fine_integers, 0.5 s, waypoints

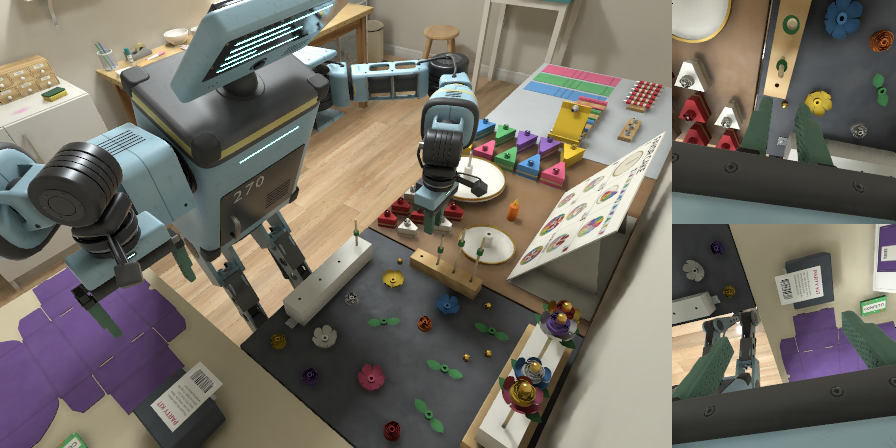R 321 -381 364, 0 0 -100, 0 -100 0, 110. L 468 177 167, -1 0 -100, 1 -100 0, 24. Base. Camera 772 -450 819, -51 52 -68, 76 65 -7
32130,-38117,36402,-31409,-2,-36,11000,46819,17675,16670,-31382,-117,83,2399,0,0,0

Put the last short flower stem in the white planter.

32111,-38132,36404,-31409,-1,-33,11000,49427,18792,16391,-31367,-97,-29,2399,-11,18,1
